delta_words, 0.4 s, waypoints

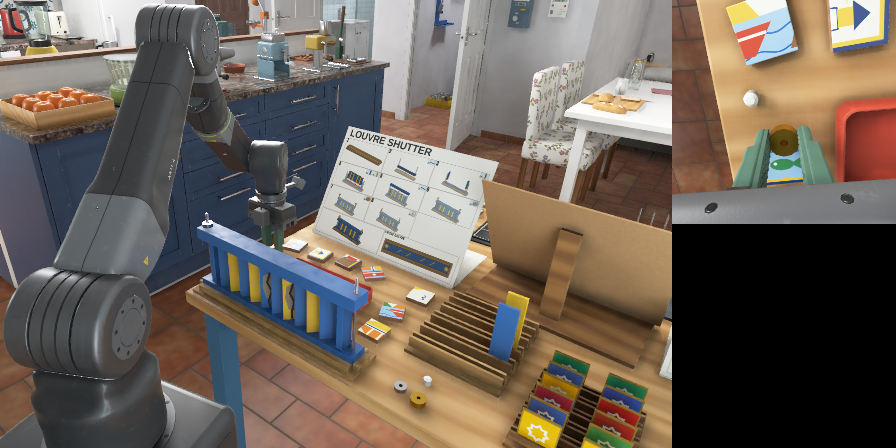R -135 587 1027, 0 100 -1, 81 0 -59, 24. Base. Camera 1429, 1 45 89, 100 -3 0

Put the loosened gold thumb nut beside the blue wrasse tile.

R right 1 down 27 cw 1 close 24 B500500500
